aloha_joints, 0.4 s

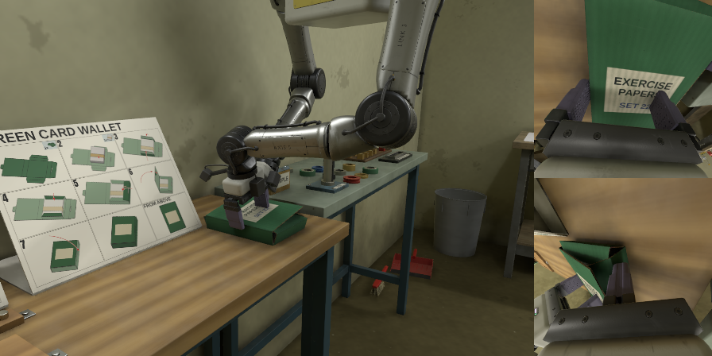R joints -36 19 -27 105 -12 -33 107, 174 -151 35, 50 22 -84, -77 -33 -55, 0. L joints 10 6 -60 84 27 -85 -10, 252 -38 51, -23 -11 -97, -89 -38 26, 93. Torso joints 637. Base. Camera 737 812 363, -52 -82 -23, -85 53 1
[0.170, 0.111, -1.050, 1.459, 0.463, -1.489, -0.173, 0.99, -0.623, 0.334, -0.471, 1.826, -0.207, -0.568, 1.867, 0.00, 0.637, 0.000, 0.000, 0.000]

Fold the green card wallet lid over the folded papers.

[0.168, 0.112, -1.053, 1.458, 0.457, -1.485, -0.171, 1.00, -0.631, 0.339, -0.469, 1.843, -0.205, -0.577, 1.865, 0.00, 0.636, 0.000, 0.000, 0.000]
